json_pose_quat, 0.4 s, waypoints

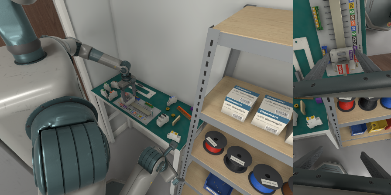R 373 -161 133, 46 12 -88, 3 -99 -12, 128. L 440 469 65, 0 -2 -100, -94 -33 0, 87. Base. Camera 122 -442 883, 34 67 -66, 87 -49 -5
{"right": {"position": [0.373, -0.161, 0.133], "rotation": [0.060, -0.969, 0.000, -0.239], "gripper": 0.128}, "left": {"position": [0.440, 0.469, 0.065], "rotation": [0.005, 0.816, -0.578, 0.006], "gripper": 0.087}, "base": [0.000, 0.000, 0.000]}

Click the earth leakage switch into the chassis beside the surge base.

{"right": {"rotation": [0.061, -0.969, 0.000, -0.239]}, "left": {"position": [0.471, 0.383, 0.099], "rotation": [0.003, 0.803, -0.596, 0.005]}}
